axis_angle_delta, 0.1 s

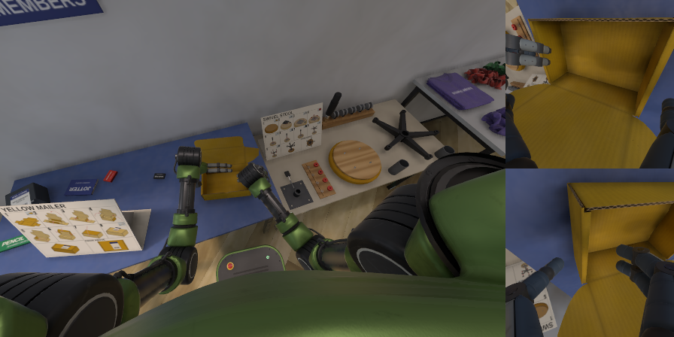R 498 -74 92, 42 28 -86, -7 96 27, 69, tips 0 -43 143, 12 42 144, -12 43 144. L 527 88 140, 14 -48 -86, 18 87 -46, 126, tips 0 100 129, 12 -100 130, -12 -99 131. Base. Camera 98 -13 903, 48 -10 -87, -20 -98 0

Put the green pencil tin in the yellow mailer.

right position: 0.0 0.0 0.0; gripper: 7.1; thumb: 0.0 -0.2 0.1; index: 0.0 0.2 0.1; middle: 0.0 0.1 0.1
left position: 0.0 0.0 0.0; thumb: 0.0 0.3 -0.3; index: 0.0 -0.2 -0.1; middle: 0.0 -0.3 -0.2
base: 0.0 0.0 0.0
